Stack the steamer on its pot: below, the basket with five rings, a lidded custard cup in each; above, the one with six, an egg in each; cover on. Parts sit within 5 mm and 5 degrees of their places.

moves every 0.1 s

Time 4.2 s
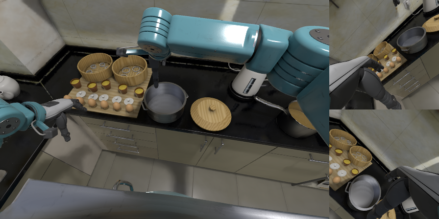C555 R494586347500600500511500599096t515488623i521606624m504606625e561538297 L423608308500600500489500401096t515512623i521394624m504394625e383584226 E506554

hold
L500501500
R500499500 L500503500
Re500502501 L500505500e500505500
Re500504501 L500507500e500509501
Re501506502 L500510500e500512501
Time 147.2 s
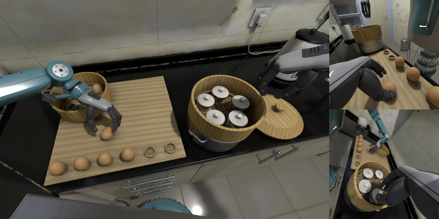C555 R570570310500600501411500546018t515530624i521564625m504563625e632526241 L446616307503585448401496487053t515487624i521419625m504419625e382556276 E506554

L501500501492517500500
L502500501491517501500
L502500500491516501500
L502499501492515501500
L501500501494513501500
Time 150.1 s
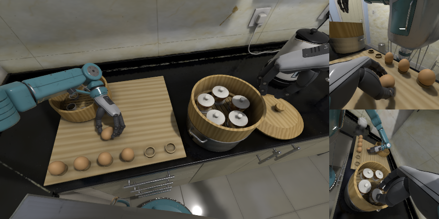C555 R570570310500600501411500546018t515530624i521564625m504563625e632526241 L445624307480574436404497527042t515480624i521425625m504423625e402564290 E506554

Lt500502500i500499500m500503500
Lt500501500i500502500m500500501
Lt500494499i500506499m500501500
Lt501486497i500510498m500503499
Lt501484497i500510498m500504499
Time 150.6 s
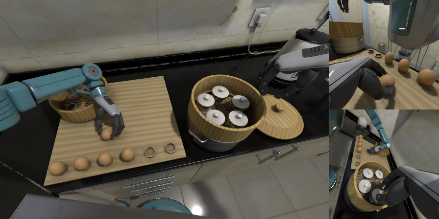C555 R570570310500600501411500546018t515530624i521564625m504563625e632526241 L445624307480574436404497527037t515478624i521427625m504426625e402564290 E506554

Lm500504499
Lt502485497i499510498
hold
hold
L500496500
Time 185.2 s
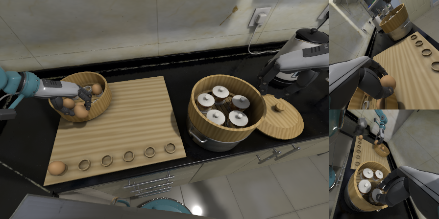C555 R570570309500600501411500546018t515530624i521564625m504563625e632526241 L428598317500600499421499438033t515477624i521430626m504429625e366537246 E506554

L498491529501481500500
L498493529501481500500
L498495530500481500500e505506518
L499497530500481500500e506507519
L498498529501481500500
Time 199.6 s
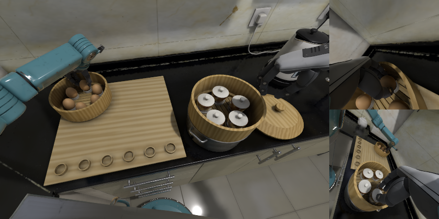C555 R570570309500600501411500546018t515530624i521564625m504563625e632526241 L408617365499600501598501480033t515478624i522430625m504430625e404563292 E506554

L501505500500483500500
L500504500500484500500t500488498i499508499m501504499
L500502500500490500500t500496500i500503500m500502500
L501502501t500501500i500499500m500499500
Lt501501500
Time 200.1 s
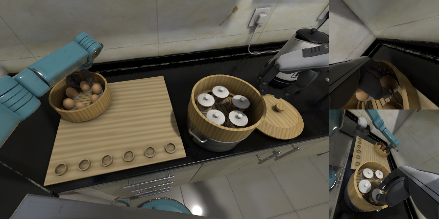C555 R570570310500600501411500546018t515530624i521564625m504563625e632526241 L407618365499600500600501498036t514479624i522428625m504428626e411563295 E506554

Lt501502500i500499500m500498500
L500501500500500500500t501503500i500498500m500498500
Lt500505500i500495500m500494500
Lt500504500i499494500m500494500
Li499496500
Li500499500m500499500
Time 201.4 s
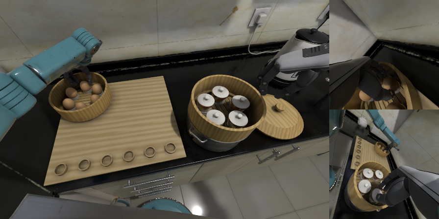C555 R570570310500600501411500546018t515530624i521564625m504563625e632526241 L407612365499600501600501498048t515484624i522422625m504422626e409560296 E506554

L500468500
L500478500
L500490500
L500496500
hold
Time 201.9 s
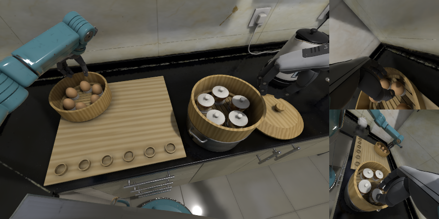C555 R570570310500600500411500546018t515530624i521564625m504563625e632526241 L407602365499600501600501498048t515484624i522422625m504422625e407557296 E506554

hold
hold
B500500504
B500500517
L500501500 B500500535
B501500551
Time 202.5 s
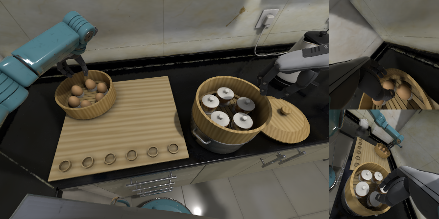C555 R570570310500600501411500546018t515530624i521564625m504563625e631526241 L407602365499600500600501498048t515484624i522422625m504422626e407557296 E506554

B501499560
B501499563
B500499560
B500500552
B500500538
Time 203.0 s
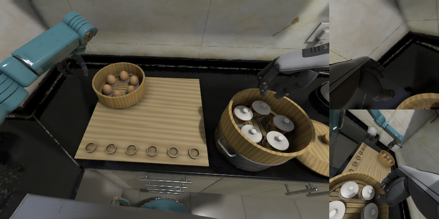C555 R570570310500600500411500546018t515530624i521564625m504563625e632526241 L408603365499600501600501498048t515484624i522422625m504422626e408557296 E506554

B500500520
hold
hold
hold
hold
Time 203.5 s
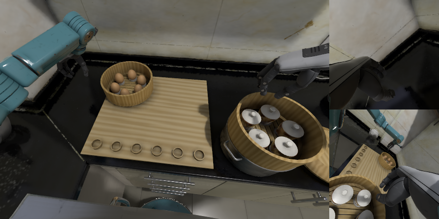C555 R570570310500600501411500546018t515530624i521564625m504563625e632526241 L408603365499600500600501498048t515484624i522422625m504422625e407557296 E506554

hold
hold
R498501501t500498500i500502500m500502500 L502500500499505501500t500497500i499504500m500504500
R496502503501499500500 L503500501498511502500t500491500i499509500m500509500
R492503505502499499500 L504500501498516502500t500488500i500512500m500512500
R488504507502499499500 L504500501498518502500t500497500i500502500m500501500
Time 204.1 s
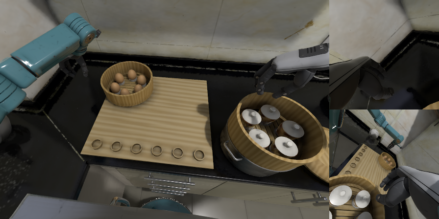C555 R569571311500600502411499546022t515529624i521565625m504565625e631526242 L409603366497600499599503484032t515477624i521430626m504430626e406557295 E506554

R482505510503498499500 L504500501497519503500t501492499i500505499m500503499
R479507513504497499500 L505499502497519503500t500498500i500503500m500503500
R475509516505497499500 L505499502498518503500t500498500i500503500m500503500
R473510517505497499500 L505500501498518503500t500493498i500506499m500504499
R472511517506496498500 L505500501497519503500t500499500i500501500m500501500
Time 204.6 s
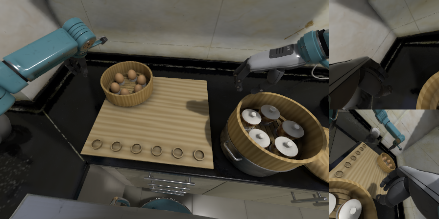C555 R557575318502600509409498541022t515528624i521566625m504565625e627525253 L411602366491599496588506453022t515472624i521435625m504434625e401557292 E506554

R471511518506496498500e485494525 L505500501497519502500t500495499i500504499m500502499
R471511518506496499500 L505500501497518502500t500503501i500498500m500499500
R471510518506497499500 L505500501498518503500t500502501
R472510518506497498500 L505500501498518503500i500497501m500499501
R472510518506496498500 L505500501497519503500e490494495
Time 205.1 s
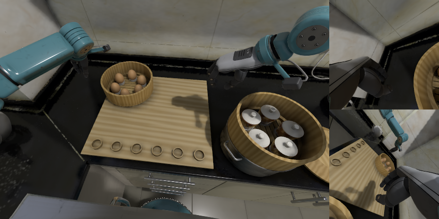C555 R543580328505598519406498535022t515528624i521566625m504565625e618524266 L413602367484599495567507426022t515471624i521435625m504434625e396556289 E506554

R471510518506496499500 L505499501497519502500
R471511517506496499500 L505499501498518502500
R471510517506496498500e477499521 L505499501498518503500
R472510518506497498500 L505500501497518503500
R472510518506497499500 L504500501497518503500
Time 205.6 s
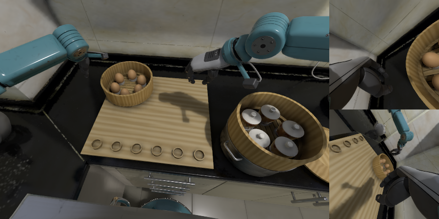C555 R528585337506595529404497528022t515528624i521566625m504565625e605524278 L416602367477597497538506408023t515472625i521435626m504434626e392554287 E506554

R472511518506496499500 L505500501497519502500
R472511518506496498500 L505500500497519502500
R471510518506496498500 L505499501498518503500
R471510518506497499500 L505499501498518503500
R472511518506497499500e471506514 L505499501498519503500
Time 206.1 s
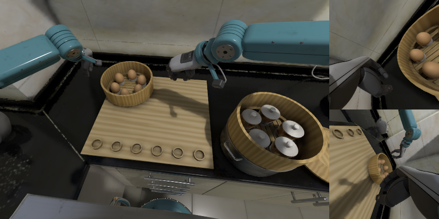C555 R513591347506592539402498521022t515528624i521566625m504565625e592529287 L418602368472596501506502400023t515472625i521435626m504434626e389553284 E506554

R472511518506496499500 L505500500499519502500
R471510518506496498500 L505500500501518502500
R471511517506496498500 L504500499502518503500
R472510518506497498500 L504500499503519503500
R472511518506497499500 L504500500503519502500
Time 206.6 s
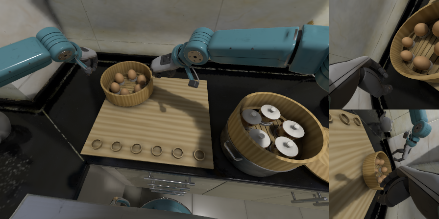C555 R498596356506587548401499515022t515528624i521566625m504565625e575534292 L420601368469594512472503404023t515472625i521435626m504434626e385552281 E506554

R473510517506497499500 L504500500503518502500e492494492
R476509515505497499500 L504500500503518502500
R480508513504497499500 L505499500503518502500
R485509510503498499500 L504500499503518502500
R490511507502499499500 L504500500503519503500
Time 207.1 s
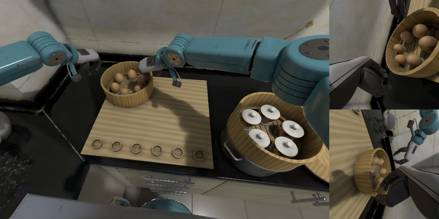C555 R486601364505583555400500510022t515528624i521566625m504565625e561541294 L423602369471592527442506419023t515472625i521435626m504434626e382550277 E506554

R495509503502499500500 L504500500503519503500
R498507501 L504500500503519502500
L503501499503518502500
L503500500503518503500
L504500500503519503500
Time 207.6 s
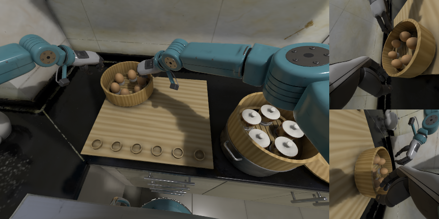C555 R485604365505582557400500509022t515528624i521566625m504565625e559543294 L425602369479589540418506443023t515472625i521435626m504434626e380549275 E506554

L504500500503519503500
L503500500503519503500
L503500501503519503500
L503500501503519503500
L504500500503519502500
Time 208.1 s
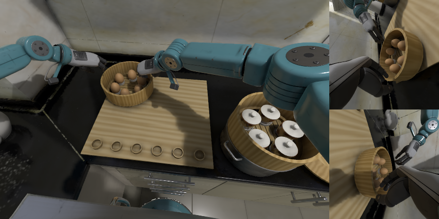C555 R485604365505582557400500509022t515528624i521566625m504565625e559543294 L427601370490586551404504473023t515472625i521435626m504434626e381550276 E506554

L503501500503519502500
L502502500503518503500
L502502501503518503500e507502508
L502502500503517502500
L503505501502511501500
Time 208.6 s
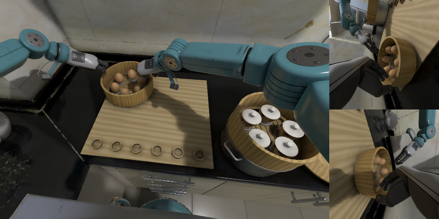C555 R485604365505582557400500509022t515528624i521566625m504565625e559543294 L429602370504583556400501506023t515472625i521435626m504434626e385552280 E506554

L502508501501504501500
hold
L500503500
hold
hold
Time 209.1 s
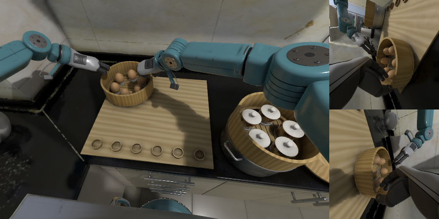C555 R485604365505582557400500509022t515528624i521566625m504565625e559543294 L430604370505582556400500509023t515472625i521435626m504434626e386554281 E506554

hold
R500505500 L500505500
R500511500e498512498 L500511500
R500516500e498519497 L500517500
R500518501t500502500i500498500m500497500e497521497 L499519500t500497500i500503500m500503500
R500517500t500503500m500499500e497518497 L500518499t500495499i500503499m500502499
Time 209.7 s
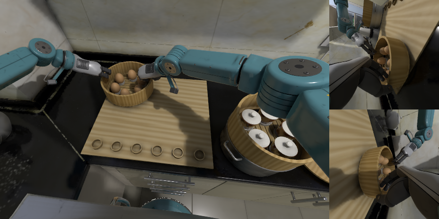C555 R485610365505582556400500509022t515529624i521565625m504565625e558550293 L430610370505582556400500509021t515471625i521435626m504435626e387556281 E506554

R500513500t501513497i499492498m500496499e497513498 L500513500t501487496i500508497m500505498
R500507500t500501500i500499500m500499500e498507498 L500507500t500497499i500502499m500501499
Rt501509498i500494499m500496499 Lt501492498i500505499m500503499
Rt502515495i500490497m500494498 Lt501487496i499508498m500505499
Rt502516494i499489496m500493497 Lt501486495i499509497
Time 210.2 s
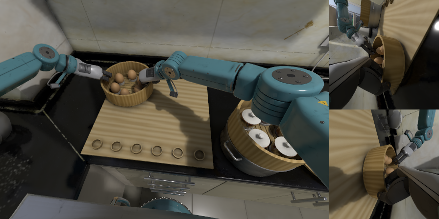C555 R485614365505582557400500509009t516536623i521559624m504561625e558553292 L429614370505582556400500509007t516462622i521442624m504439624e388558281 E506554

Rt502521491i499488495m500493497 Lt502480491i499512495m500506498
Rt502523489i499486494m500494497 Lt503478489i500514494m500505497
Rt502524489i499485494m501493498 Lt503477489i500516493m500506497
Rm501492498
Ri500484493 Lm501506498
Rt503525488m500492497 Lt502477489
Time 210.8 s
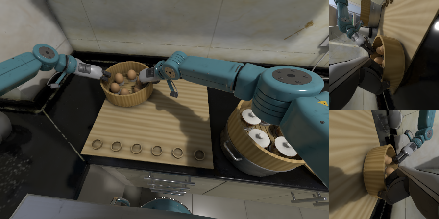C555 R485614365505582557400500509002t516539623i521555624m505556624e558553292 L429614370505582556400500509002t516460622i522444623m504443623e388558281 E506554

hold
R499498499 L501498500
R499494500 L501494500
R500486500e504498501 L502486499
R500476499500500500500e507495502 L502476499
